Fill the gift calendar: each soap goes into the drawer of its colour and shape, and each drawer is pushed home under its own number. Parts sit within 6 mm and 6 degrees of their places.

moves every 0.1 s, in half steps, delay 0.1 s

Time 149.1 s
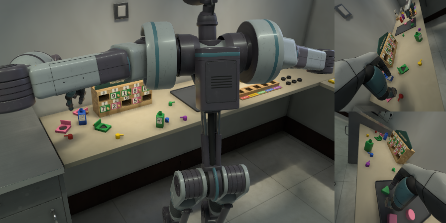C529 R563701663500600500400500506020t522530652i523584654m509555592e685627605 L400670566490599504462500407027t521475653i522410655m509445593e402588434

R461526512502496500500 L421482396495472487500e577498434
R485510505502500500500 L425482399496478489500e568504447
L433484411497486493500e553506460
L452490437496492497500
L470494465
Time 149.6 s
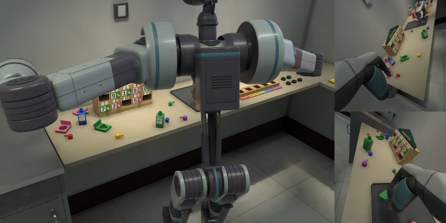C529 R556706665500600500400500502028t521525653i522591655m508555593e677634612 L381665540500600501481501402027t521475653i522410655m509445593e422589417

L486498487498500500500
hold
hold
hold
R497518493
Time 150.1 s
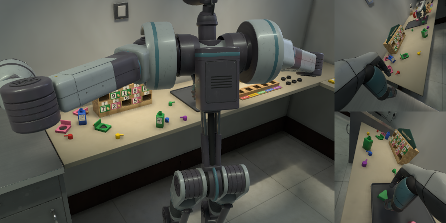C529 R555706666500600500400500503028t521525653i522591655m508555593e677633612 L379665537500600500482500402027t521475653i522410655m509445593e424589416

R494536489t500502500i500498500
R494546491t500506500i500495500
R498538498t500509500i501492500
R500524498t500510500i501490500
Rt500503499i500496499m500500499
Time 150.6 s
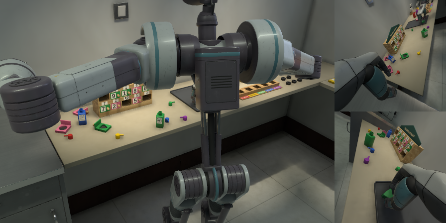C529 R555714664500600500400500503019t521531653i523586655m508555593e676637611 L379665537500600500482500402027t521475653i522410655m509445593e424589416

R500500500t501508498i501491498m500500496
Rt501515496i502485496
Rt501516496i502485496m500500496
Rt501517496i502484496m500500496
Rm500500496
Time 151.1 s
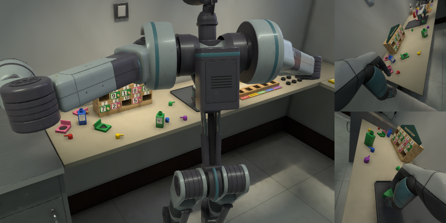C529 R555715664500600500400500503016t521533653i523583654m509555589e676637611 L379665537500600500482500402027t521475653i522410655m509445593e424589416

Rm500500496
R500498500t502516496m500500496
R498484500
R496470499m500500496
R481456492
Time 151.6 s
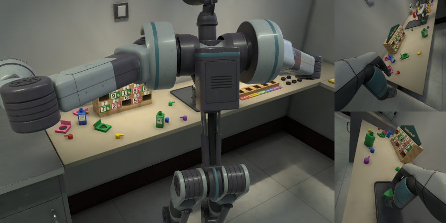C529 R554713664500600500400500502016t521533653i523583654m509555583e676637611 L379665537500600500482500402027t521475653i522410655m509445593e424589416

R463452482500498500500
R437462469500494500500m500501498e472500529
R415478458500490500500e455512540
R397488452500486500500e437524548
R388494447498484500500e424532550
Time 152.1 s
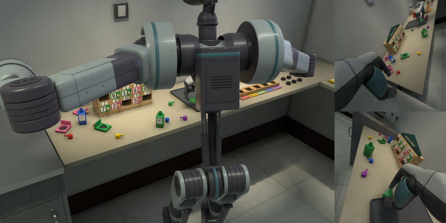C529 R540704657500600500400500498016t521533653i523583654m509556579e671637617 L379665537500600500482500402027t521475653i522410655m509445593e424589416

R385496446500482502500e416532550
R387500444500480502500e411530547
R387502442500480500500e405530546
R386498446500482500500e399528543
R387500444500482500500e394528540
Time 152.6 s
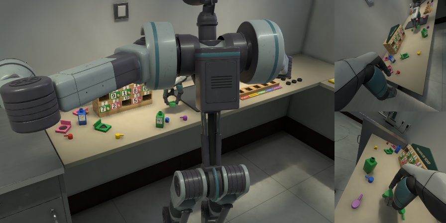C529 R507704641501600500402501479016t521533653i523583654m509556579e643646632 L379665537500600500482500402027t521475653i522410655m509445593e424589416

R386498446500480502500e391524535
R387498444500480502500e388520530
R387500444500480502500e385518525
R387500444500482500500
R387500444500482500500
